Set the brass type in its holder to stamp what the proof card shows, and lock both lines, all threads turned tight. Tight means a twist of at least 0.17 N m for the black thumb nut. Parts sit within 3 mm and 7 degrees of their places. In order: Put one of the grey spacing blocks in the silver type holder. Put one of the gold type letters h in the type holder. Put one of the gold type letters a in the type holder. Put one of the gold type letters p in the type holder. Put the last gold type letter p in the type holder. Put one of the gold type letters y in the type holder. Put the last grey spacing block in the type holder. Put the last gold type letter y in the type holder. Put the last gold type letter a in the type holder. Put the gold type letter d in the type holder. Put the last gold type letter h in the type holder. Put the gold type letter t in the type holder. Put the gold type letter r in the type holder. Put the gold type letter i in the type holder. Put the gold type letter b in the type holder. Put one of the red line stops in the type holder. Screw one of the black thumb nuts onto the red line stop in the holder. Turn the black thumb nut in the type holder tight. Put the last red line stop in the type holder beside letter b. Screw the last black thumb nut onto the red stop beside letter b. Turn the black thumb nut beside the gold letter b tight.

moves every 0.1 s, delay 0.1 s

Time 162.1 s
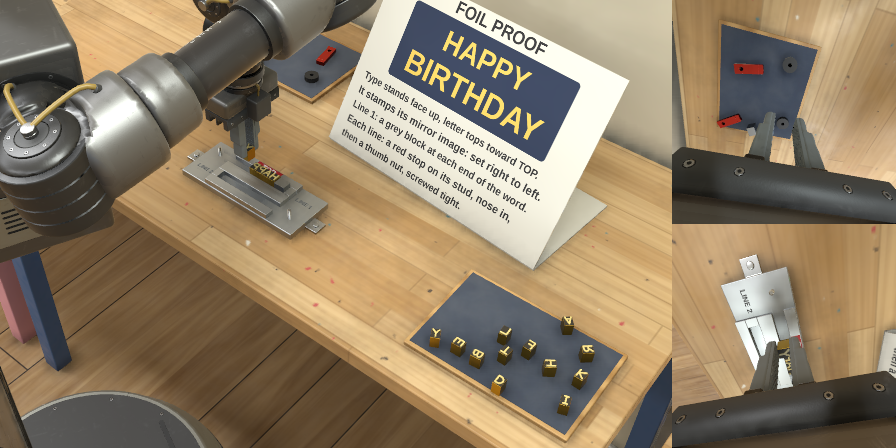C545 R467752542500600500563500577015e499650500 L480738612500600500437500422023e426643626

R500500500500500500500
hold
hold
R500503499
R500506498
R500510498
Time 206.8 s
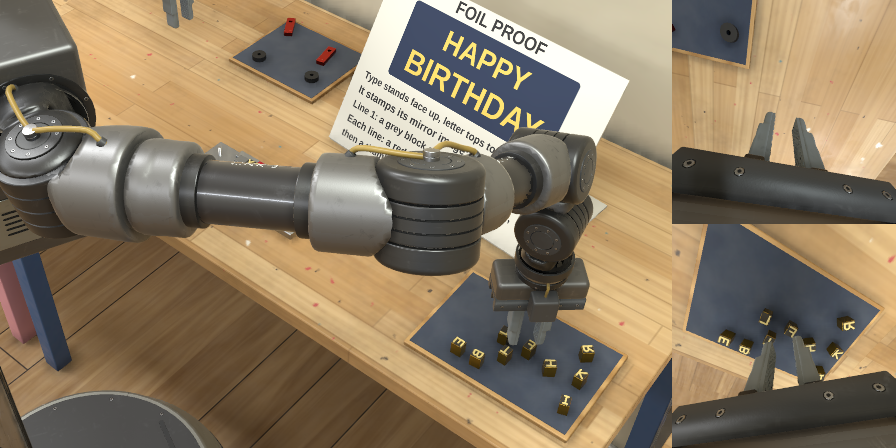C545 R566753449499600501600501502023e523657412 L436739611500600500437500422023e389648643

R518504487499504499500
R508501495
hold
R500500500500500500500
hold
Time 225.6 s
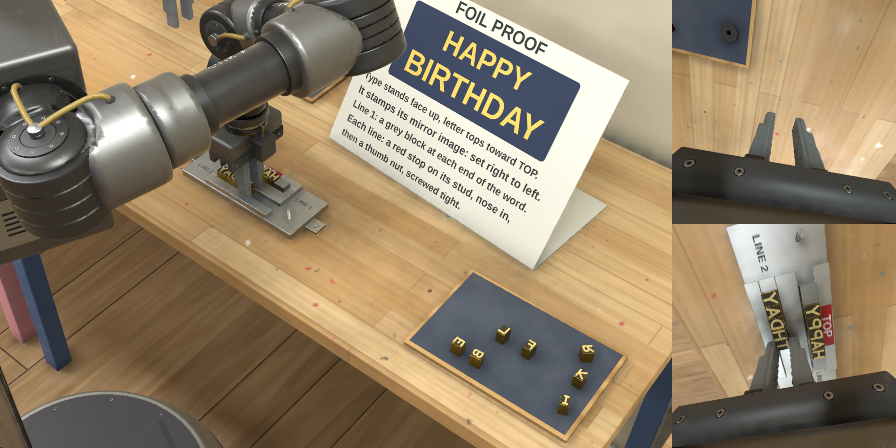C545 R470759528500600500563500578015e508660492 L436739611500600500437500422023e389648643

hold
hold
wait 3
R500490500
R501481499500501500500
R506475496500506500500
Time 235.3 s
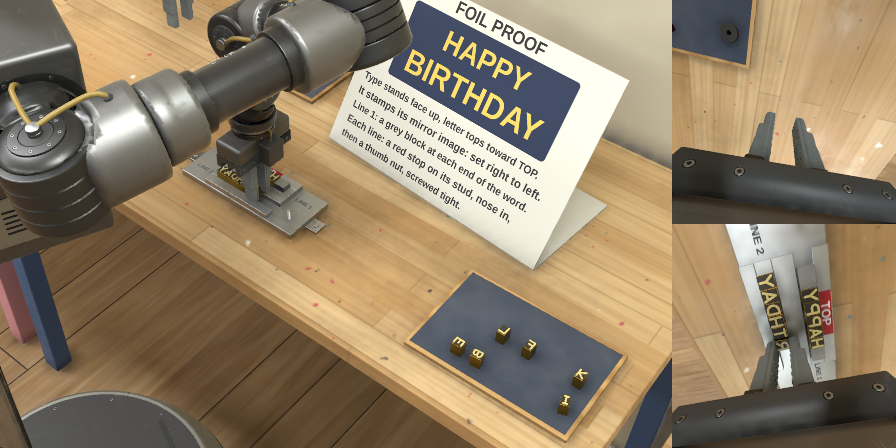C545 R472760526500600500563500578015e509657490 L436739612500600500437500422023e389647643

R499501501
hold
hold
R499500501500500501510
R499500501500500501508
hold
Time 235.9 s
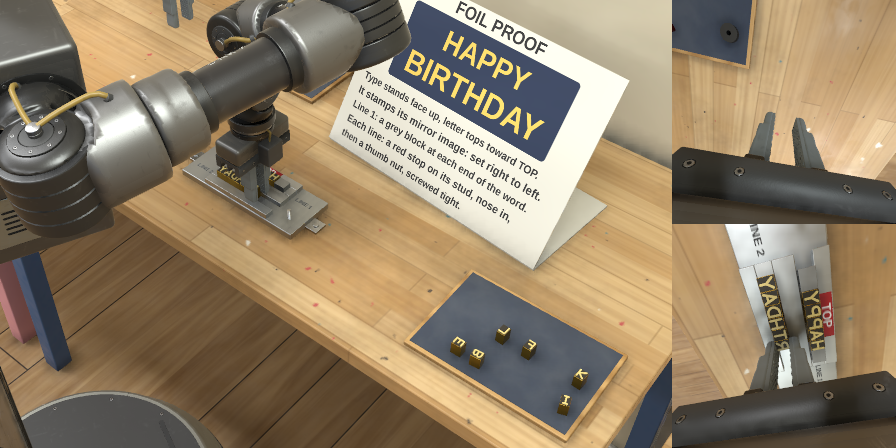C545 R472760526500600500563500578015e509657490 L436739611500600500437500422023e389647643

hold
hold
hold
hold
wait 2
R500491500
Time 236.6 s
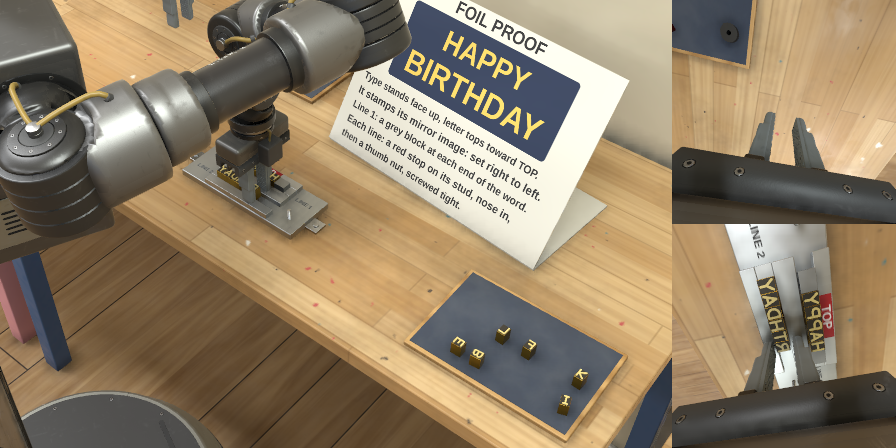C545 R472760526500600500563500578023e509657490 L436739612500600500437500422023e389647643

R501481499500501500500
R505474494500505500500
R511476488500510500500e506476483
R525482476500519500500e515483469
R537489466500529500500e522489455
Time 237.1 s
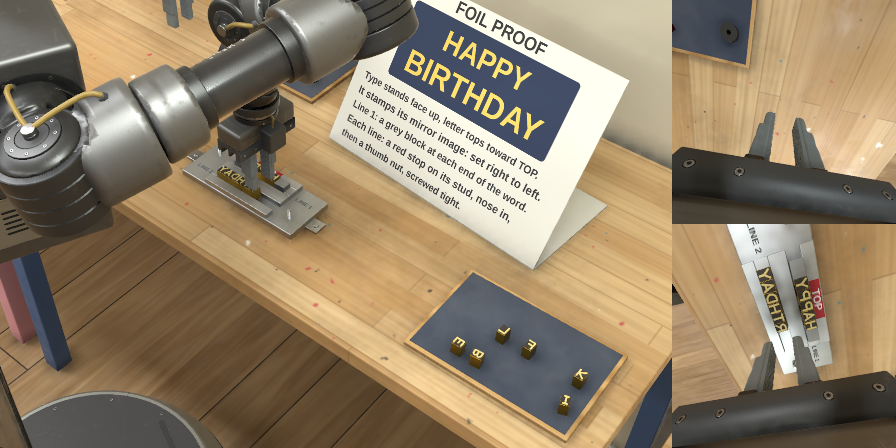C545 R475751523500600500570500572023e510650486 L435739612500600500437500422023e389647643

R546493457500536500500
R550495453500539500500
R552495451499540500500
R551496451499540500500
R551497452500541500500
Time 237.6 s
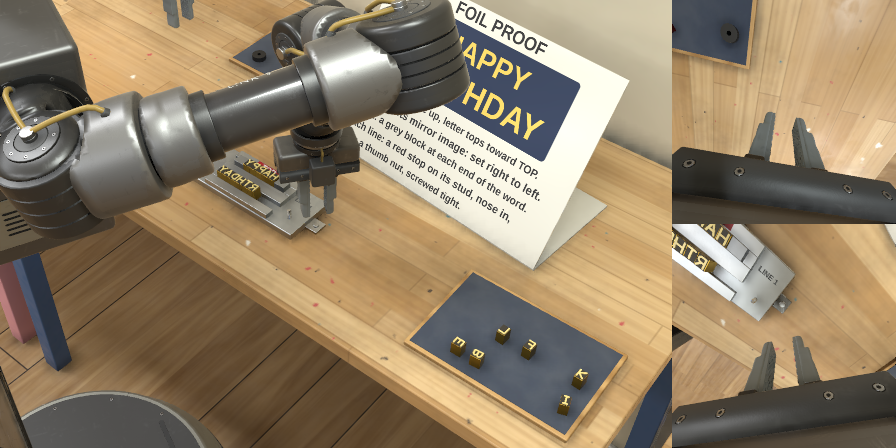C545 R498747502500600500599500517023e522647458 L436739611500600500437500422023e389648643

R551498452500541500500e506500435
R551500451500541500500e501501441
R552501451499541500500
R552502451499541499500
R552502451500541499500
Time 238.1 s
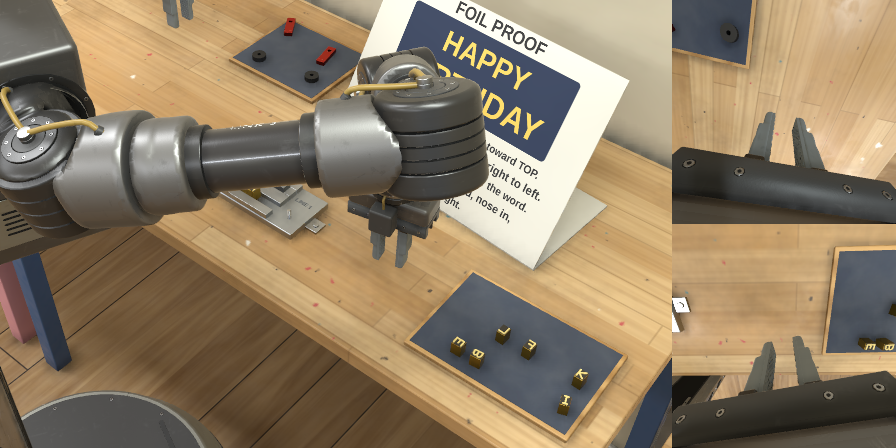C545 R524747478499600500586501449023e524648427 L436739611500600500437500422023e389648643

R550504452500540499500
R551506452500540500500
R551507453500540500500e495509477
R551507453500541500500e496508483
R552508453499541499500
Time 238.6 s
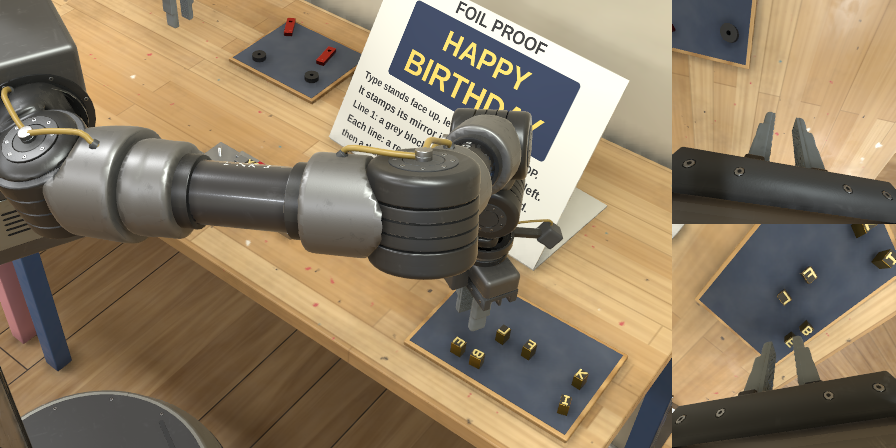C545 R549750454499600501533501406023e521653408 L436739611500600500437500422023e389647643

R549509453499539499500
R544509459499535499500
R537508466500530499500
R527506477500521499500
R517503486500513499500
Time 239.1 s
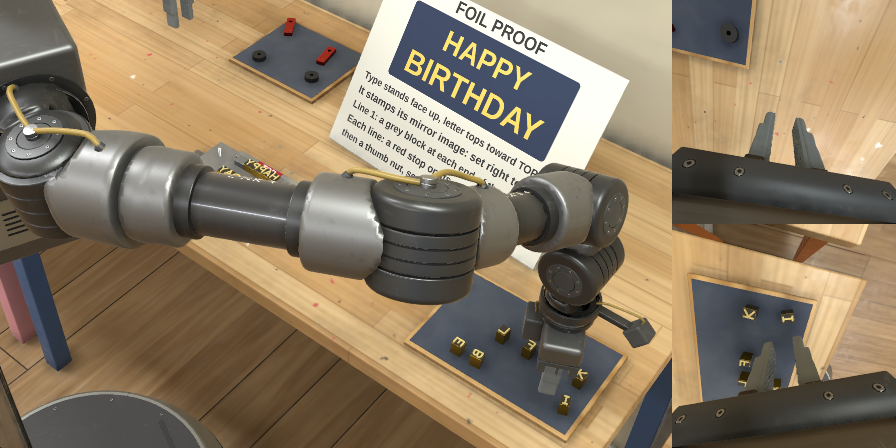C545 R571754434499600500473500404023e522659406 L436739611500600500437500422023e389647643

R508501495
hold
R500500500499500500500
R500500500
hold
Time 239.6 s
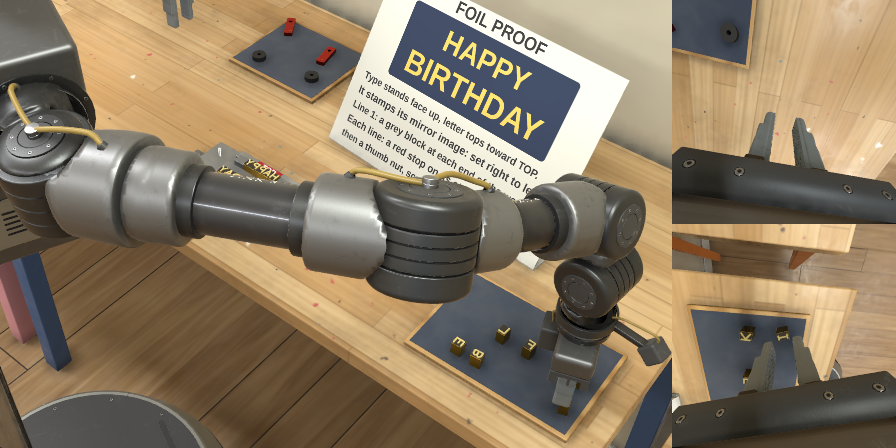C545 R574754431500600500465500406023e522661407 L436739611500600500437500422023e389647643

hold
R500504500
R500509500
R500514500
R500514500
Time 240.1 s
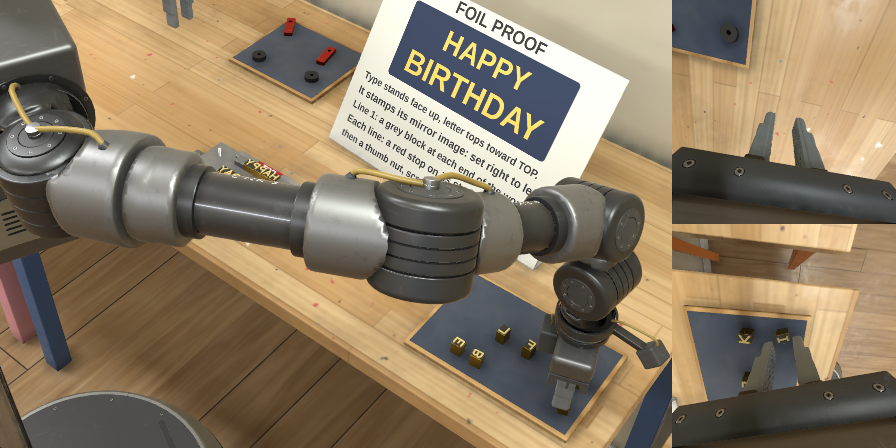C545 R574757431500600500465500406023e522662408 L435739611500600500437500422023e389647643

R500511500
R500506500
hold
hold
hold
R500500500500500500477
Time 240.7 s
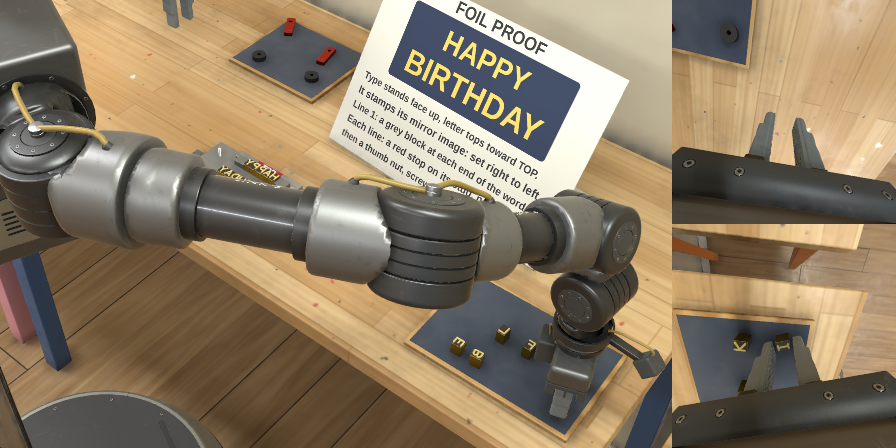C545 R574761431500600500465500406023e523665409 L436739611500600500437500422023e389647643

hold
hold
hold
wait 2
R500490500
R499480501
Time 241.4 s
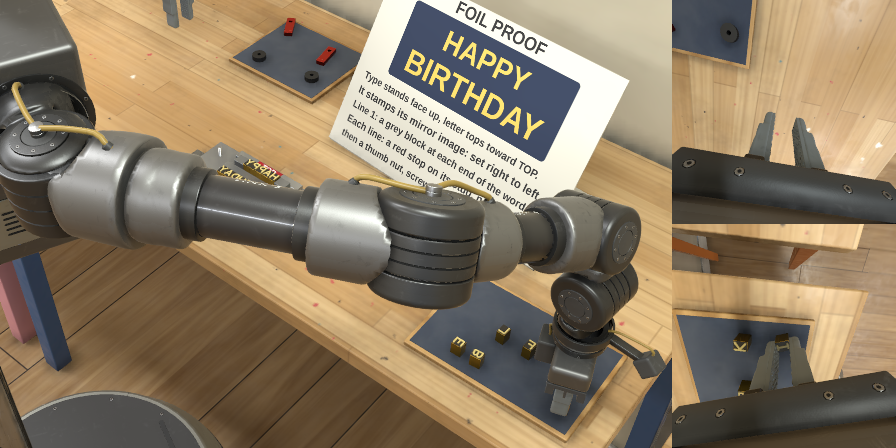C545 R574761431500600500465499406015e523665409 L436739611500600500437500422023e389647643

R495474505500496500500
R487475511500490500500
R476481522500480500500
R465488533500472500500
R456492542500465500500
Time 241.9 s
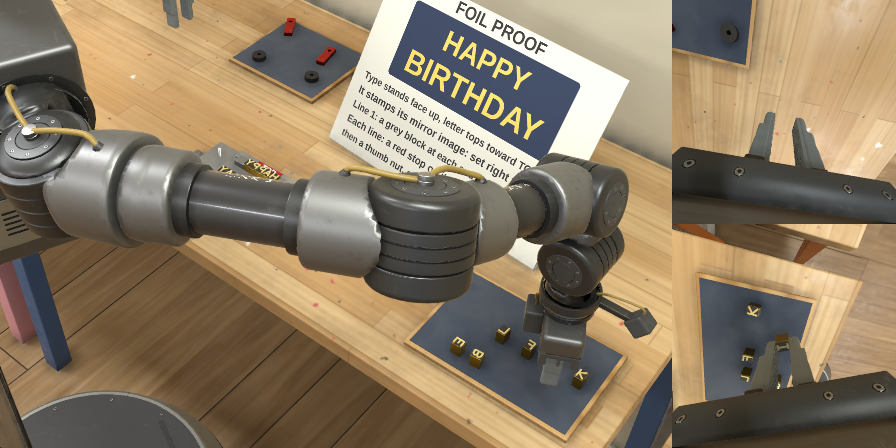C545 R567750437500600499483499401015e521658405 L436739611500600500437500422023e389647643

R452493545500461501500
R450494547500459501500
R449495548500459501500e504489517
R450496548501459501500e505488523
R449497548500458501500
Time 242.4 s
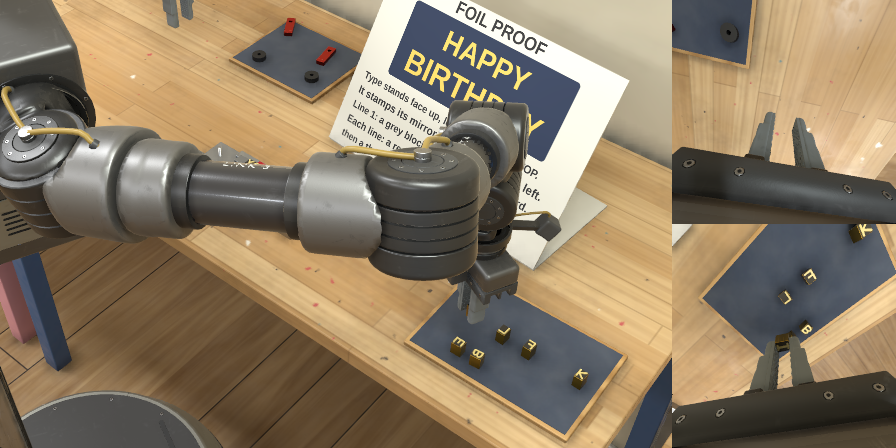C545 R544747459501600499548499412015e521653408 L436739611500600500437500422023e389647643

R449498548500458501500
R450499547500460501500
R450501547500460501500
R449502548500459501500e504497554
R450503548500459501500e501496558
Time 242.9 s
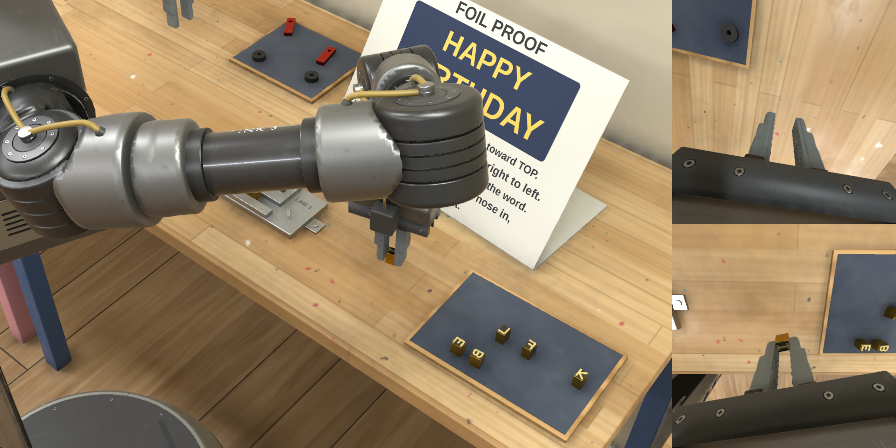C545 R519747483500600500593499464015e524649427 L436739611500600500437500422023e389647643

R450504547500460501500e497497561
R450505546500460500500
R450505547501460500500
R450507547501459500500
R451508546500460501500
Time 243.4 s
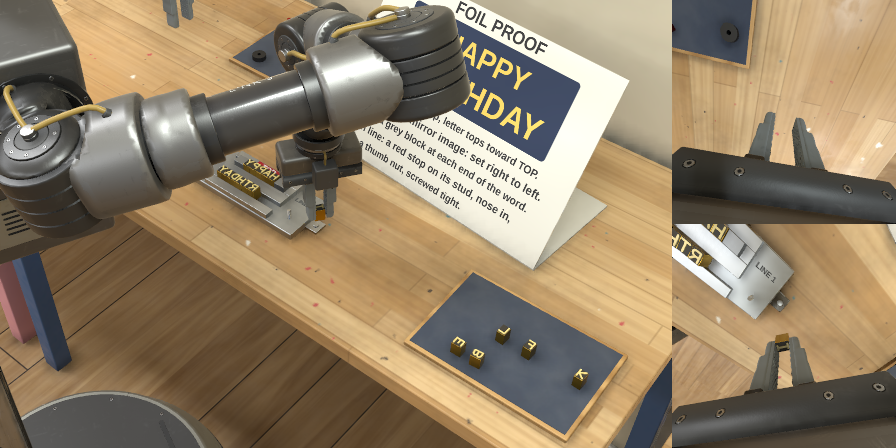C545 R494749506500600500594500533015e522649458 L436739612500600500437500422023e389647643

R456508540500465501500e477504557
R463506534500470500500
R475504523500479500500
R484503515501487500500
R493502507501494500500
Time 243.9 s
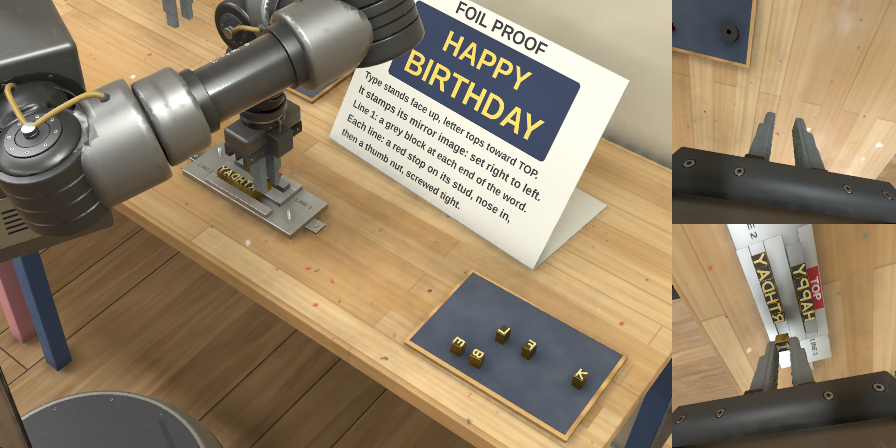C545 R476752523500600499566501575015e512651484 L435739612500600500437500422023e389647643

hold
hold
hold
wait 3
R501500499
hold
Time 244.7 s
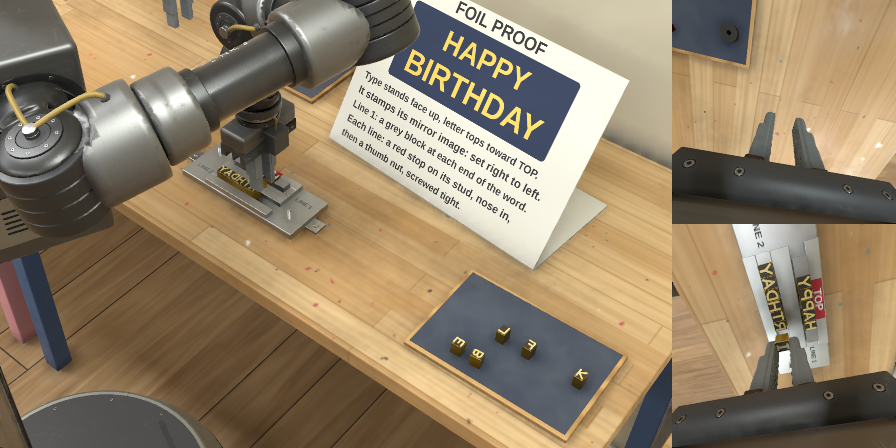C545 R475753524500600500563500578015e511652486 L436739612500600500437500422023e389647643

hold
hold
R500502499
R500505499
R500510499
R500513500
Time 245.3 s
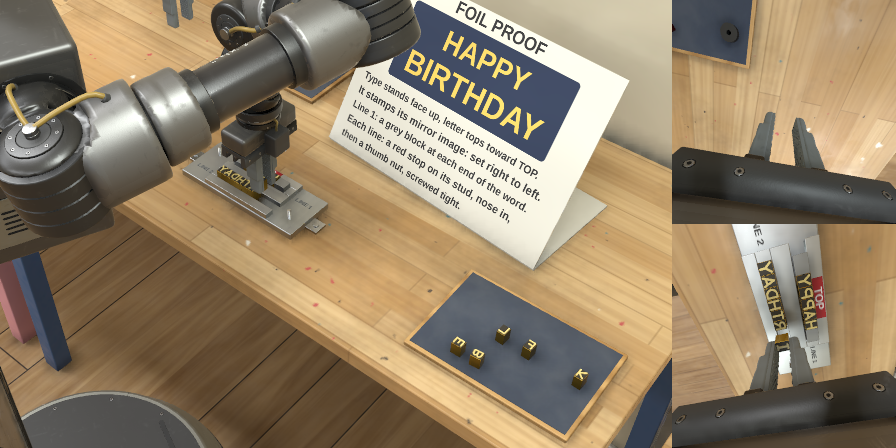C545 R475754523500600500563500578015e511652486 L436739612500600500437500422023e389647643

R500514500
R500511500
R499508500
R499504501
R499502501
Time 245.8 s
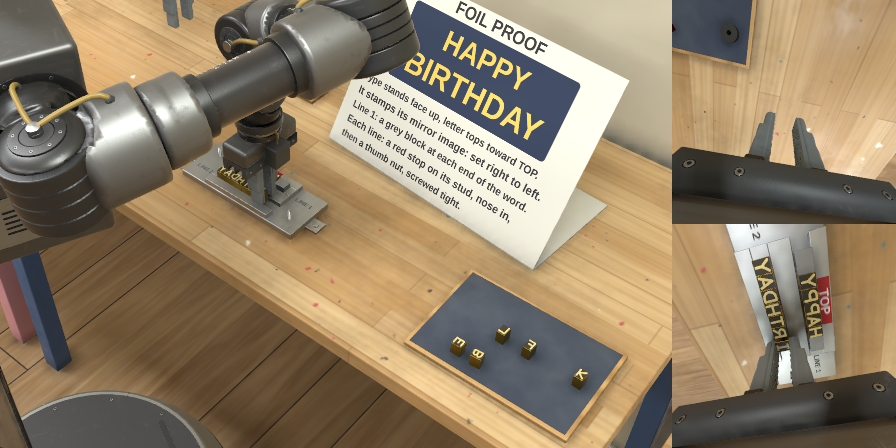C545 R475759524500600500563500578015e511657487 L436739612500600500437500422023e389647643

R498501501
hold
hold
hold
R500500500500500501510
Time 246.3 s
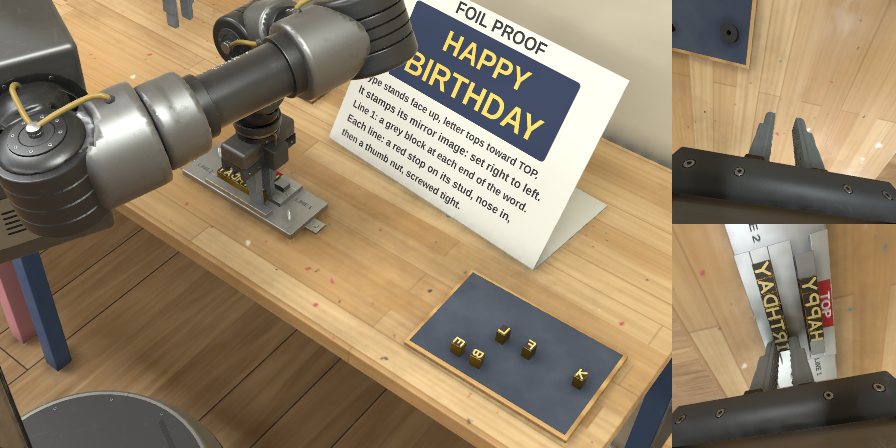C545 R474760524500600500563500578015e511658487 L436739612500600500437500422023e389647643

R500500500500500500508
R500500500500500500500
hold
hold
hold
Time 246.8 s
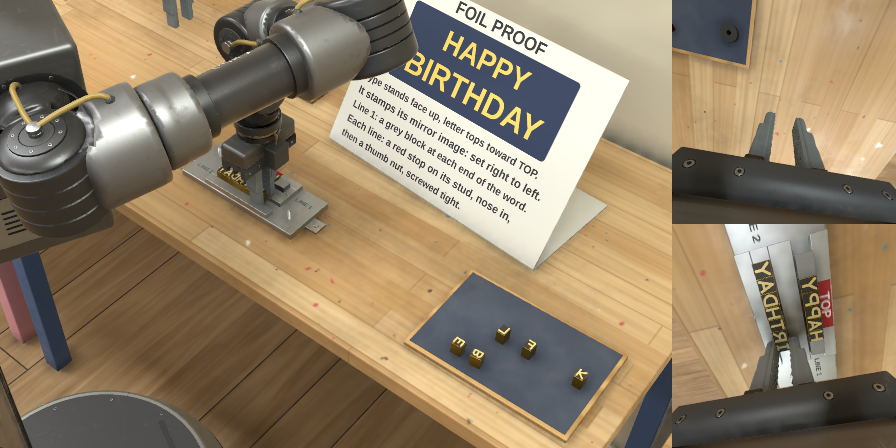C545 R474760524500600500563500578015e511658487 L436739612500600500437500422023e389647643

hold
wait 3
R500490500
R501481499
R505475495500503500500
R511476488500507500497
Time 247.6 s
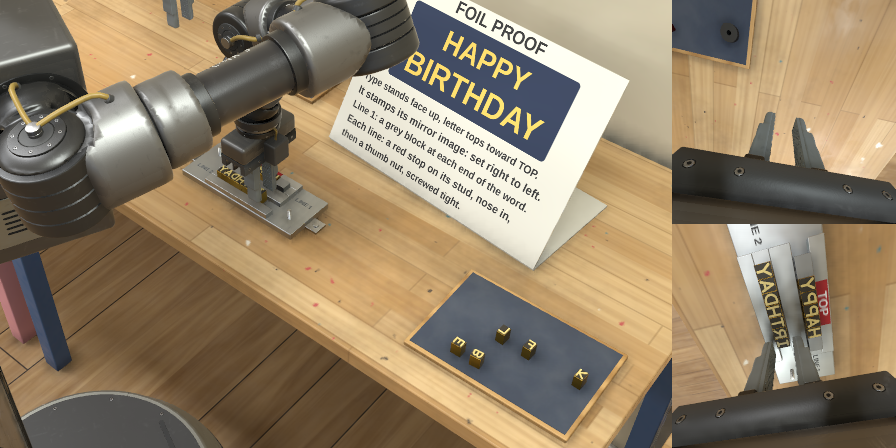C545 R475756524500600500563500578023e511655487 L436739612500600500437500422023e389647643

R523482477500513500500
R534490466500519500500
R542495458500523500500
R546496454500526500500e521495439
R547497453500527501500e517495436
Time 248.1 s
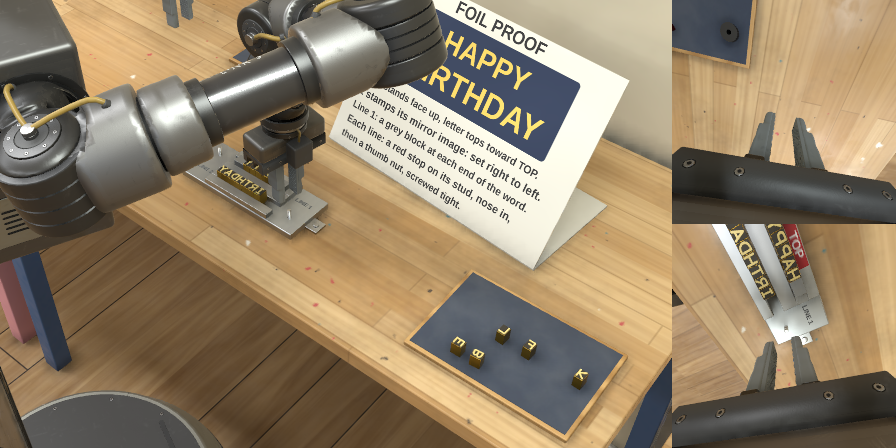C545 R487749512500600500580499560020e519649469 L436739612500600500437500422023e389647643

R547498453499527500500
R547500453499527500500
R547502453500527500500
R548503453500527500500
R548503452500527499500
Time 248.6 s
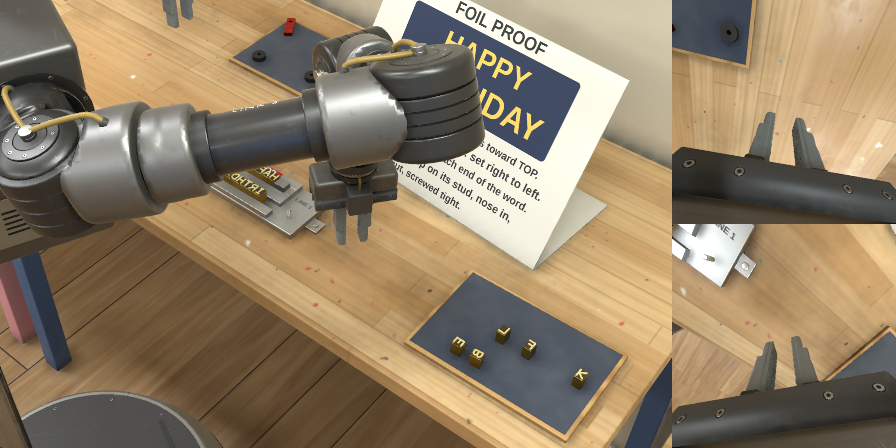C545 R510748489500600500598500518020e525649438 L435739612500600500437500422023e389647643

R547505453500527499500e495503452
R546506453500527500500
R547507454500527500500
R547508454499527500500
R541509458499524499500
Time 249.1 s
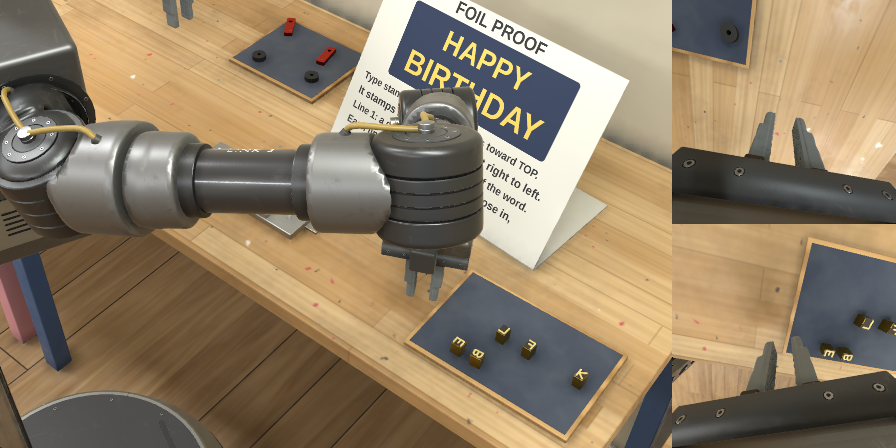C545 R534751466499600501596501471020e523652413 L435739612500600500437500422023e389648643

R534508465500520499500
R524506476500514499500
R515504486500508500500
R507501494
R503500498500501499500
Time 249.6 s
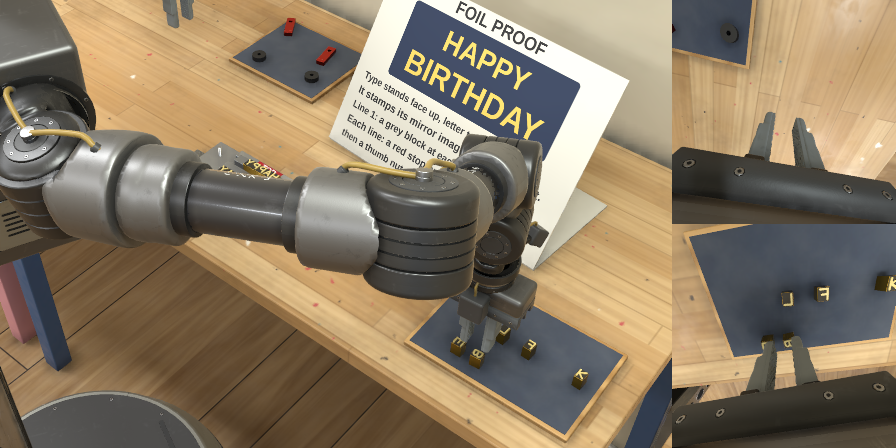C545 R549754450499600500583501444020e521656405 L436739611500600500437500422023e389648643

hold
hold
hold
hold
R499500501
hold
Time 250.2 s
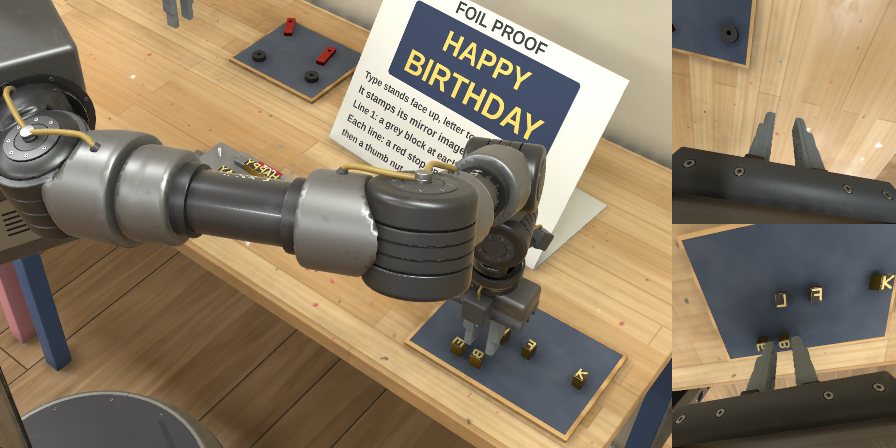C545 R550755450500600500582500443020e521656404 L436739611500600500437500422023e389648643

hold
hold
R498502497
R495504494500499501500
R496506494
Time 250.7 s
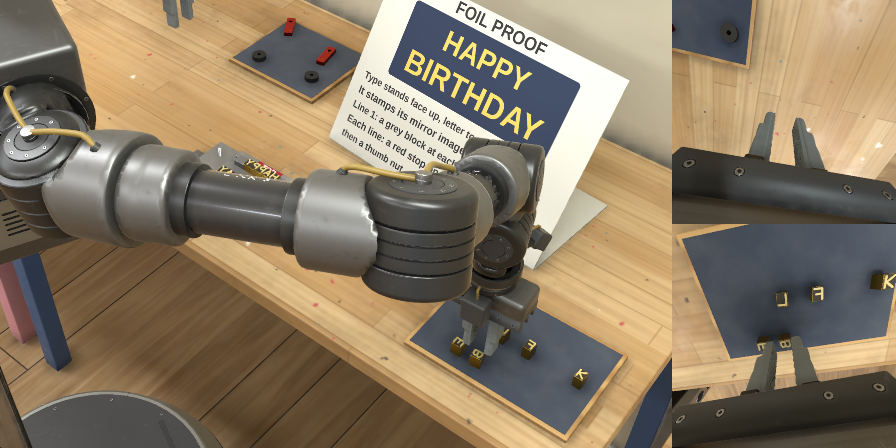C545 R549755449500600500582500443020e521656404 L436739612500600500437500422023e389648643

R498507497e500508497
R500510499e501511500
R500512499e501511500
R500510500
R500505501500500499500
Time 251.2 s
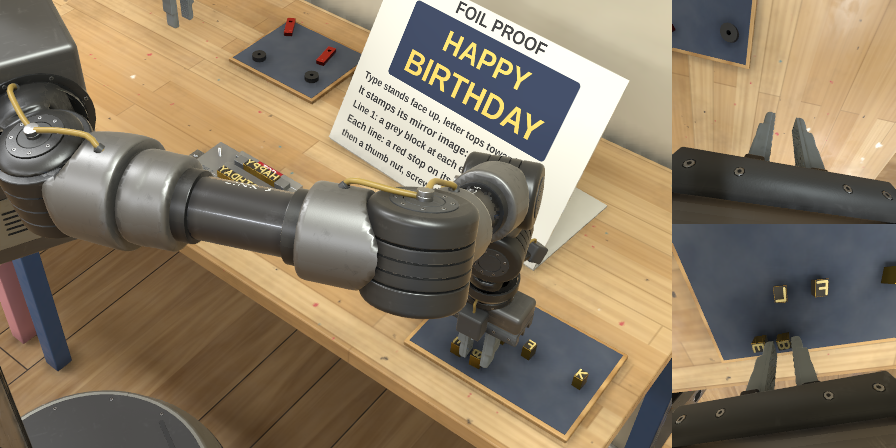C545 R549760448499600500583501444020e521660403 L436739612500600500437500422023e389647643

R502502503
R503501505
R503501505
hold
hold
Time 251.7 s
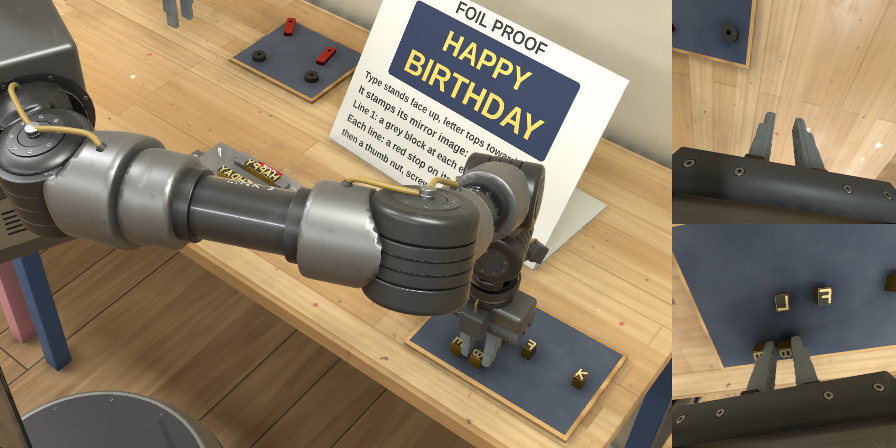C545 R550761450500600500583500444020e521661404 L436739612500600500437500422023e389647643

R500499499500500500480
hold
R500500500
hold
hold
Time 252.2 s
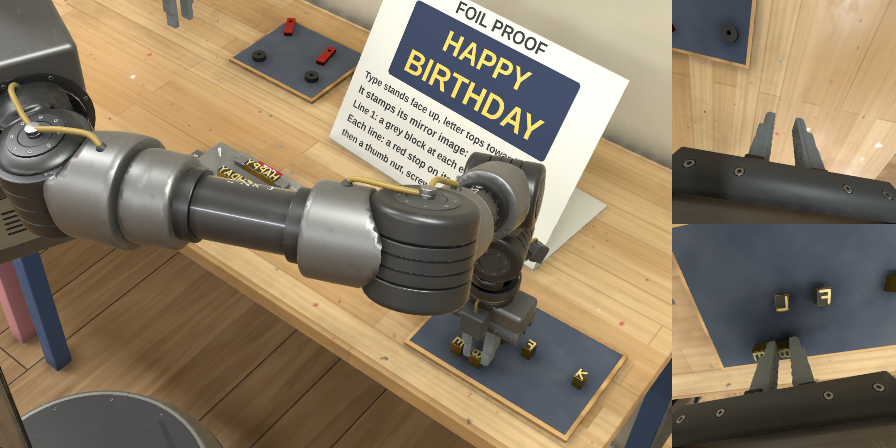C545 R550761450500600500583500444015e521661405 L436739611500600500437500422023e389647643

hold
R500490500
R499481501500501500500
R495474506500504500500
R487475513500508500500
R475481525500516500500
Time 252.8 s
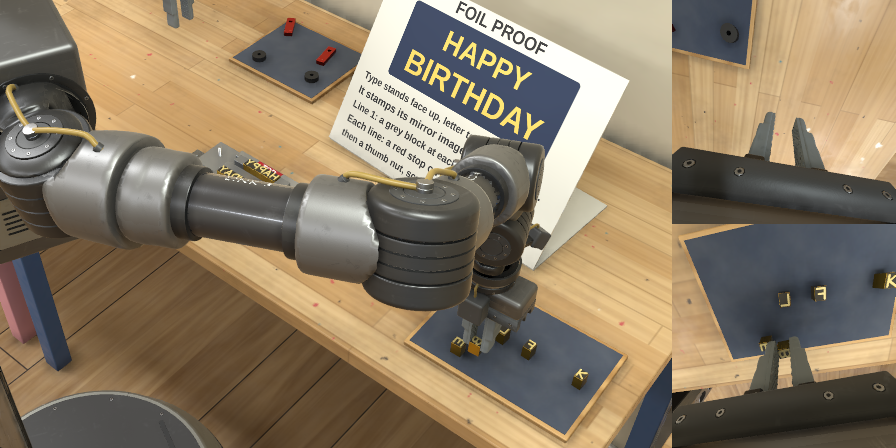C545 R548753451500600500581500441015e521658404 L436739611500600500437500422023e389647643

R464488536500524501500
R455493546500529501500e508496528
R450494550500532501500e509495537
R447495553500534500500e510498545
R448497552500535500500e508492554
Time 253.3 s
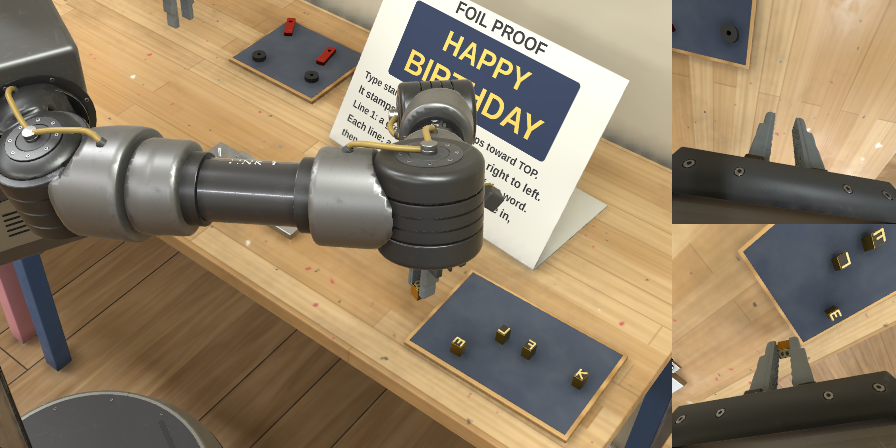C545 R529748471500600500547500412015e523655414 L436739611500600500437500422023e389648643

R447499553500535501500e506491561
R448501552500535501500e502495565
R448502552500534500500
R448504552500535500500
R448505552501534500500
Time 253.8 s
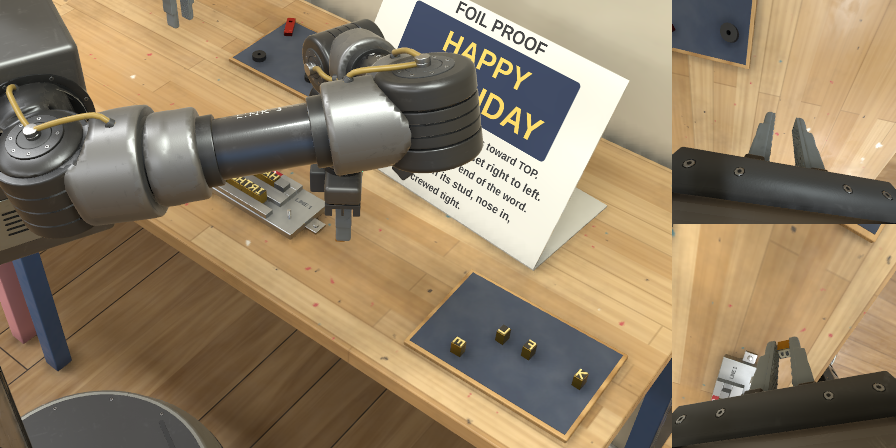C545 R503748497501600499490499401015e525653444 L436739612500600500437500422023e389648643

R449507550501534500500e482499570
R454507545501530500500e478496565
R463506537500526500500e479500552
R473505527500519501500e485507534
R483504517501512501500e490506520
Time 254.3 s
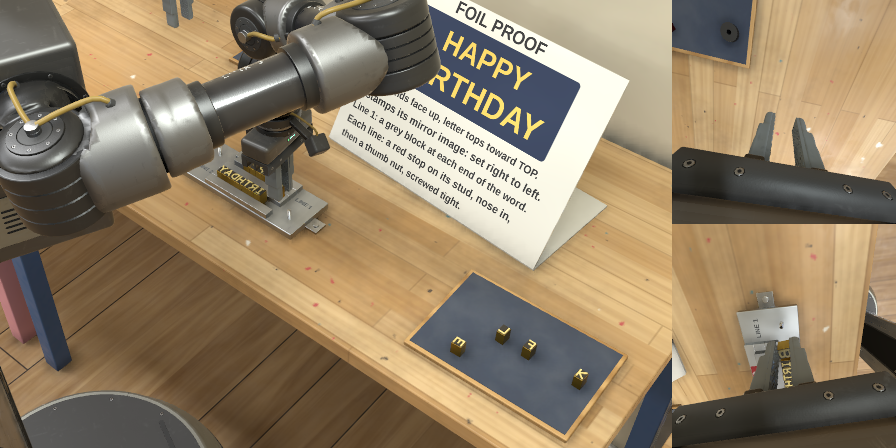C545 R480751519500600499443500418015e517655476 L435739612500600500437500422023e389647643

R493502507501505500500
hold
hold
hold
hold
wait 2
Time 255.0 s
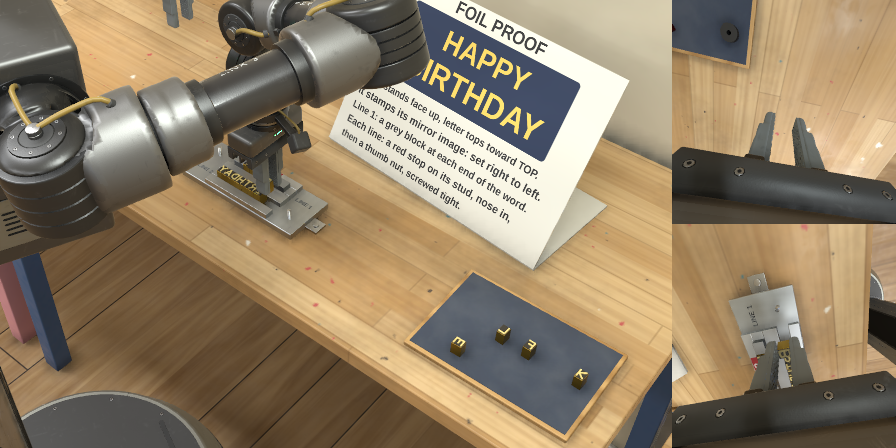C545 R477752522500600500437500422015e514656482 L436739612500600500437500422023e389648643

hold
R500500499
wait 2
R500502500
R500506500
R499510501
R499513500
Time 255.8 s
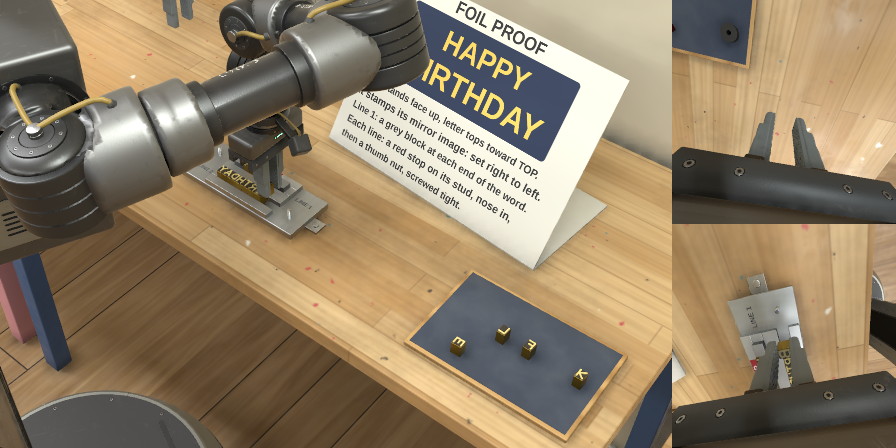C545 R478754522500600500437500422015e514657482 L436739612500600500437500422023e389648643

R500513500
R500512500
R500508500
R499505501
R498502501
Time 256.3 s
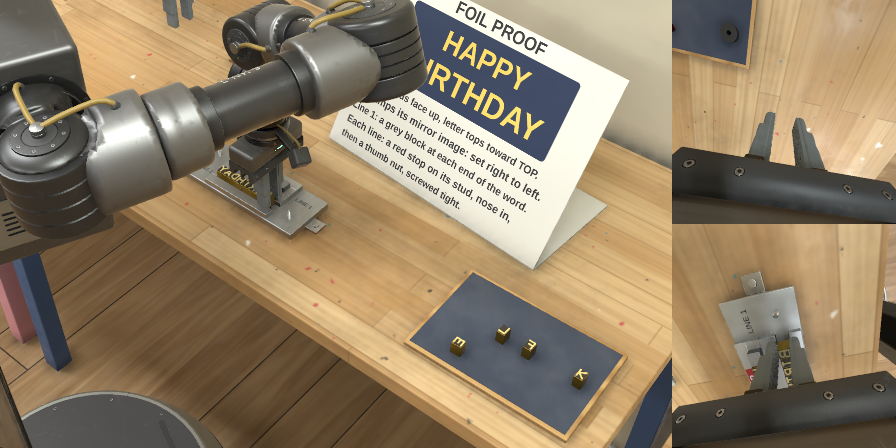C545 R477759522500600500437500422015e514662482 L436739611500600500437500422023e389648643

R498501501
hold
hold
R499500501500500500510
R499500501500500500508
hold
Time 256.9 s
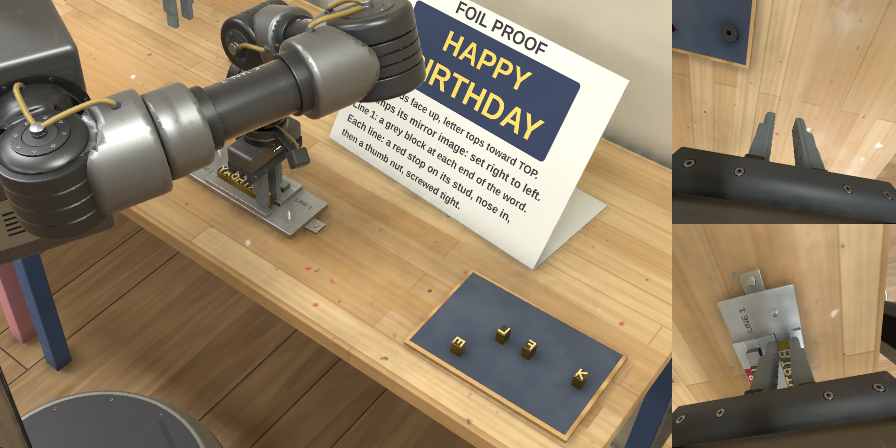C545 R477760522500600500437500422017e514663483 L436739611500600500437500422023e389648643

hold
hold
R501500499
hold
hold
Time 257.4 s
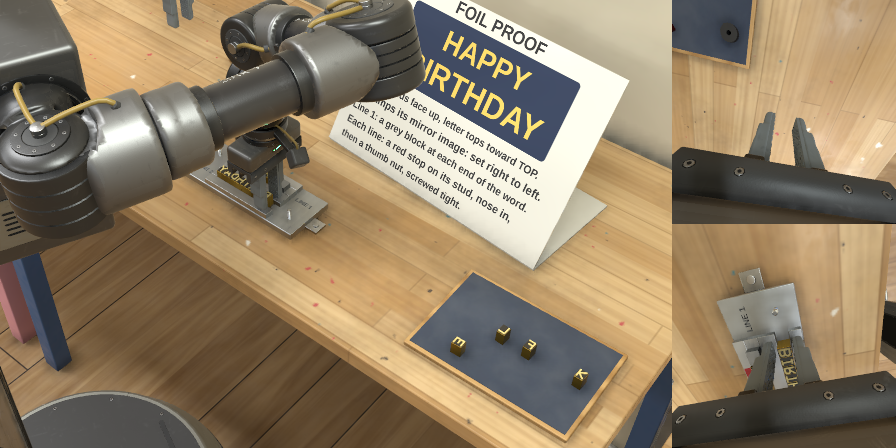C545 R477760522500600500437500422023e514663483 L436739612500600500437500422023e389648643

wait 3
R500490500 L506500501501495500503
R500480499 L514501502501489500500
R505473496 L527503504500479500500
R512474490 L538504505500470500500
R525477480 L547506506500463500500e537500490
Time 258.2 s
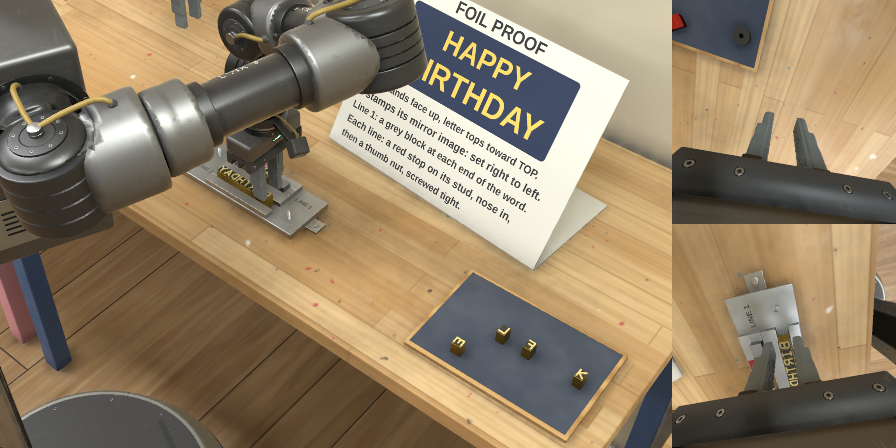C545 R477753522501600500437500422023e514658482 L441739613500600500449500414026e393648642

R537482471 L553508507500459500500e543502486
R546484463 L555510507500458499500
R550485460e517486439 L555511507501457499500
R552486458e513486437 L553512508501457499500
R552487459e508488440 L553514509501457500500
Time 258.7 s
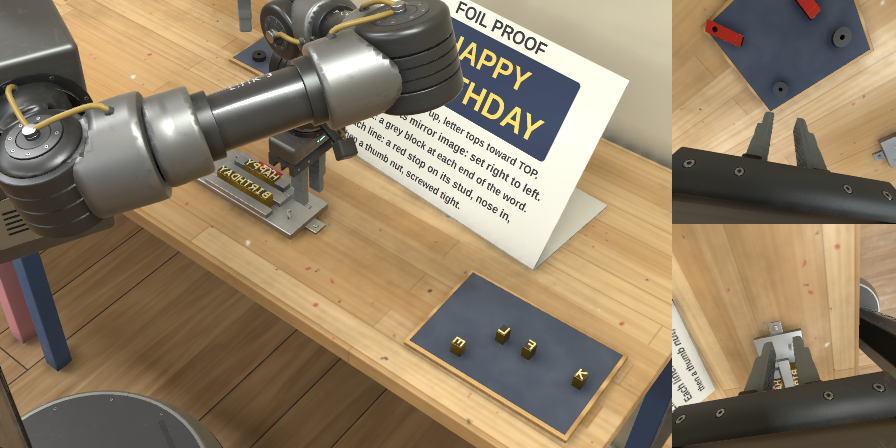C545 R495744508500600500437500422023e522649459 L466744616499600500515500401026e413650635

R552489459e505492442 L552515508501458499500
R552491459e502495446 L551516508501458499500
R553493458e499496451 L545515507500463499500
R552494458 L538514506500468499500
R546496463 L527510504501478499500
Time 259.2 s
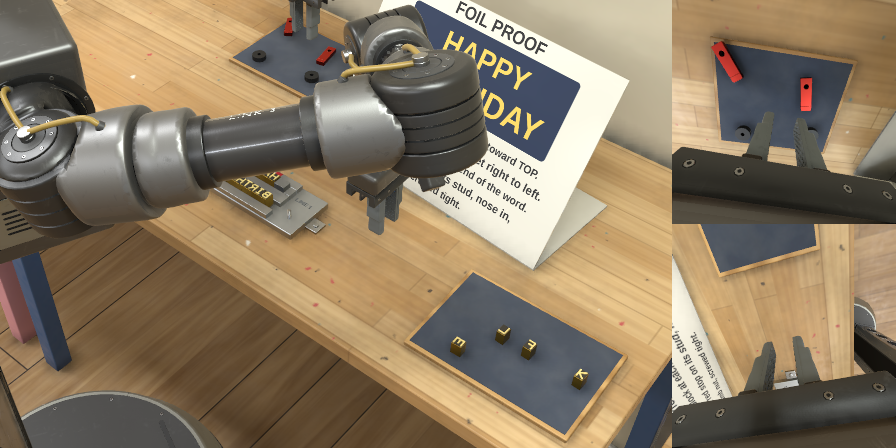C545 R522739487500600500437500422023e524646431 L491751620499600499576500435026e434659623

R538497470 L517506503501486500500
R527499479 L507503502501493500500
R517499487 L502501501
R507499494
R502499498
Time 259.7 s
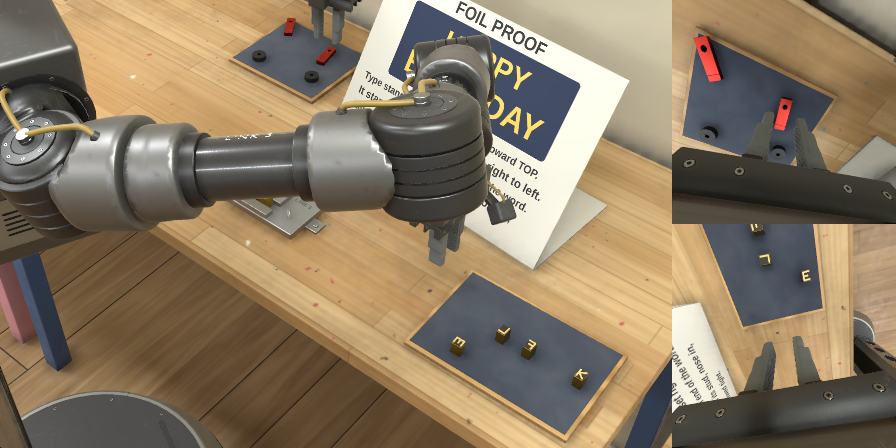C545 R539738474500600500437500422023e523646419 L499754621499600500589501455026e442664617

hold
hold
L501509501
R500500500 L501518503
L500521502
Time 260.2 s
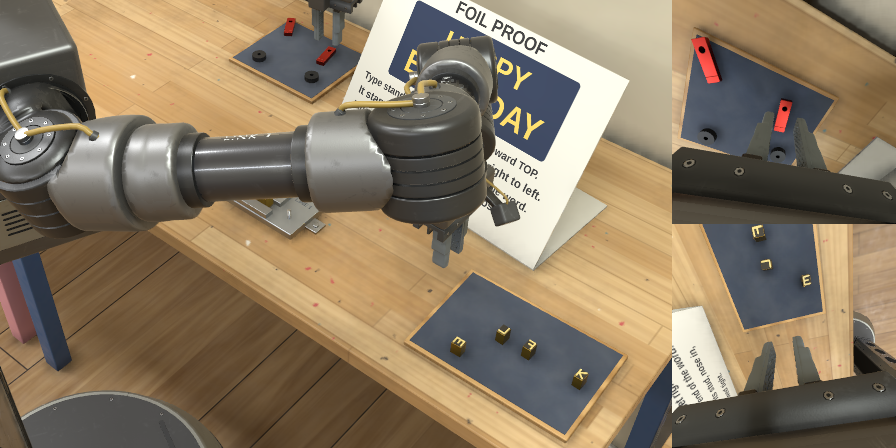C545 R539738473500600500437500422023e523646419 L499756622500600500589501454026e442665616

L501516501
L500511500
L500506500
hold
hold
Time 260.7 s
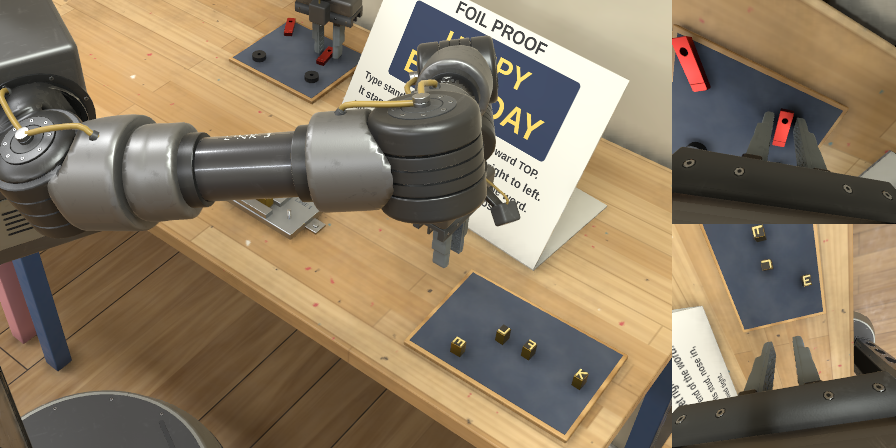C545 R539738473500600500437500422023e523646419 L499762622500600500589501454026e443670615

hold
L500500500500499500474
hold
hold
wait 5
L499490500
